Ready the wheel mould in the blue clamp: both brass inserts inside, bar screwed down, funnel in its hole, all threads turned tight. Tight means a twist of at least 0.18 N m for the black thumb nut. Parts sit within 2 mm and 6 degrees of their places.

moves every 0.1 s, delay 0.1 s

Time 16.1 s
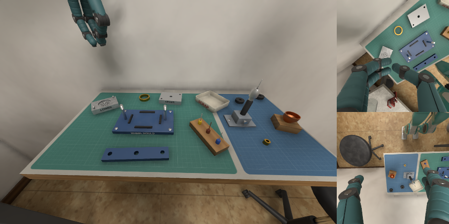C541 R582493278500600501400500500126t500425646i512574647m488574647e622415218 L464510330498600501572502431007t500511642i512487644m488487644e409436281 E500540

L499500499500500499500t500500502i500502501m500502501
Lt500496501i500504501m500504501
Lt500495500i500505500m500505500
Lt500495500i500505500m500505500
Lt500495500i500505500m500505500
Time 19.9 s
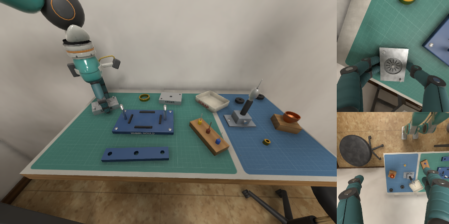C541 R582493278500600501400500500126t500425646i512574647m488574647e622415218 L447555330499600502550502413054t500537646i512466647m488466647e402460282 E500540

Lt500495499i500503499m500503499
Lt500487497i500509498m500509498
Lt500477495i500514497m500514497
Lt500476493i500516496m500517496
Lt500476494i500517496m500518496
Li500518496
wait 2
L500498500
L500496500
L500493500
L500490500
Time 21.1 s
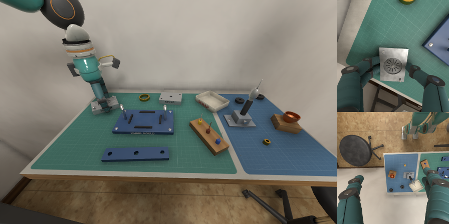C541 R582493278500600501400500500126t500425646i512574647m488574647e622415218 L447554330499600502550502413050t500534645i512467646m488467647e402459282 E500540

L500482500
L500471500500501500500
L500457500500504500500
L500447500500506500500
L500440500500507500500e495469491
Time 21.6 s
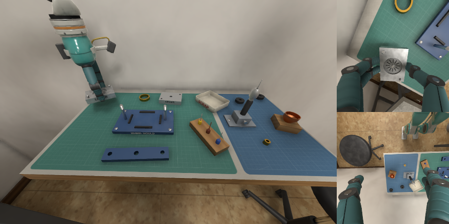C541 R582493278500600501400500500126t500425646i512574647m488574647e622415218 L447541330499600502547502412050t500534645i512467646m488467647e399452280 E500540

L502441500499508500500e499470492
L512444502499508500500
L525450505500508501500
L540465507500509501500
L553481509500510500500
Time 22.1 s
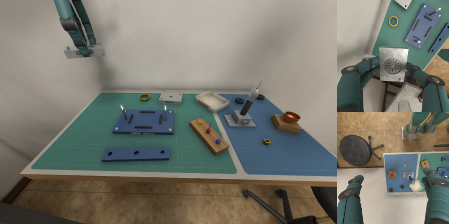C541 R582493278501600501400501500126t500425646i512574647m488574647e622415218 L455508331499600502532502405050t500534645i512467646m488467647e405437279 E500540

L559494509500510500500e546500521
L558504506500510500500e547503519
L549519495500509500500e536509514
L536534484500509500500e521515510
L518544474500509500500e503516505
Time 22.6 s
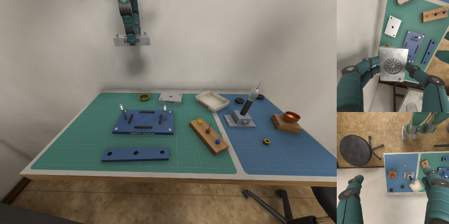C541 R582494278500600501400500500126t500425646i512574647m488574647e622414218 L484511332499600502514502401050t500534645i512467646m488467647e425441288 E500540

L503549468500508499500e491517502
L496548467500507499500
L495547468500507500500
L496544473500505500500
L497537480500503499500
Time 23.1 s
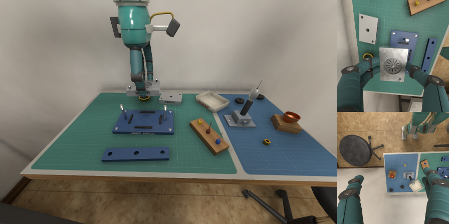C541 R582493278500600501400500500126t500425646i512574647m488574647e622415218 L485538315500600502500502400050t500534645i512467646m488467647e421451289 E500540

L498527488500502500500
L499518495
L500509499
hold
hold
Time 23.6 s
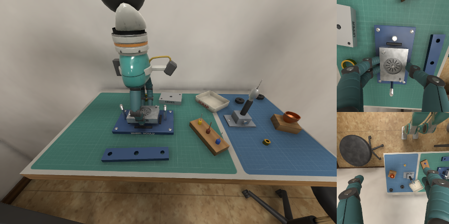C541 R582493278500600501400500500126t500425646i512574647m488574647e622415218 L485549311500600502497502400050t500534645i512467646m488467647e422456290 E500540

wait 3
L501500500
L501501500
L500502499
L500502499
L500503500
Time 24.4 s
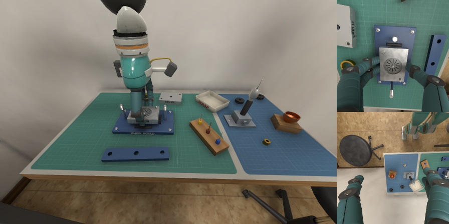C541 R582493278500600501400500500126t500425646i512574647m488574647e622415218 L485550310500600502497502400050t500534645i512467646m488467647e422456290 E500540

L500504500
L500504500
L500503500
L500503500
L500503500
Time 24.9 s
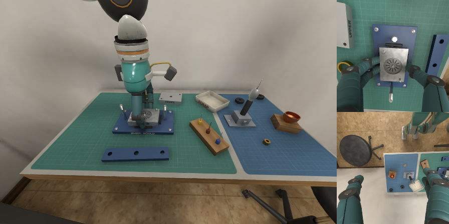C541 R582493278500600501400500500126t500425646i512574647m488574647e622415218 L485552311500600502497502400050t500534645i512467646m488467647e422458290 E500540

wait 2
Lt500488498i500509499m500510499
L500501499t500501500i500501500m500501500
L500500499t500502500i500499500m500499500
L500498500t500503500i500497500m500497500
L500496500t500503500i500496500m500496500
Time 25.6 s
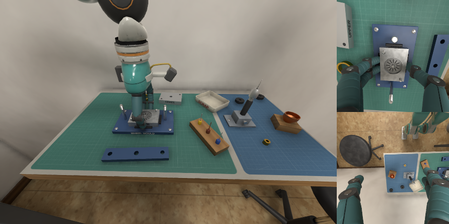C541 R582494278500600501400500500126t500425646i512574647m488574647e622415218 L485552310500600502497502400054t500536645i512465647m488465647e422458290 E500540

L500493500t500506500i500494500m500493500
L500491500t500505500m500495500
L499489500t500503500
L495485497
L489480494e487482495
